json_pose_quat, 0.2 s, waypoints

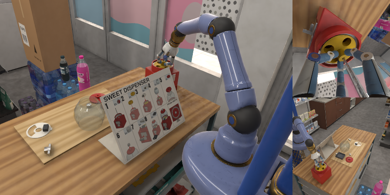R 650 -285 193, 43 -9 -90, 89 -16 44, 21, tips 0 -16 143, 18 7 145, -18 8 146. Base. Camera -89 710 766, 54 -63 -56, -73 -68 5
{"arm": {"position": [0.650, -0.285, 0.193], "rotation": [0.176, 0.748, 0.625, 0.137], "gripper": 0.021, "thumb": [0.000, -0.016, 0.143], "index": [0.018, 0.007, 0.145], "middle": [-0.018, 0.008, 0.146]}, "base": [0.000, 0.000, 0.000]}

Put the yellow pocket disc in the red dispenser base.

{"arm": {"position": [0.650, -0.285, 0.185], "rotation": [0.177, 0.748, 0.625, 0.137], "gripper": 0.006, "index": [0.008, 0.006, 0.141], "middle": [-0.008, 0.005, 0.141]}}
